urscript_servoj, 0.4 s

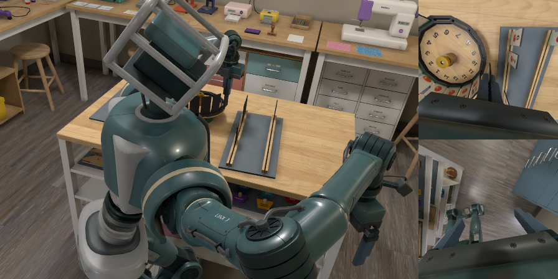R joints -7 120 25 116 -56 91 -145, 343 -337 254, 0 0 -100, 0 -100 0, 110. L joints 86 83 -73 90 -90 102 55, 401 516 148, 1 0 -100, 74 -67 1, 3. Torso joints 313. Base. Camera -115 -772 835, 28 78 -55, 95 -29 7
servoj([-0.1149, 2.0907, 0.4319, 2.0270, -0.9809, 1.5836, -2.5363]) # right
rq_move(0) # right
servoj([1.5019, 1.4484, -1.2796, 1.5791, -1.5738, 1.7859, 0.9642]) # left
rq_move(248) # left
set_torso([0.313])
set_base([0.000, 0.000, 0.0000])

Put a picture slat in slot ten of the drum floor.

servoj([1.4943, 1.4634, -1.2838, 1.5830, -1.5862, 1.7908, 0.9504]) # left
rq_move(255) # left
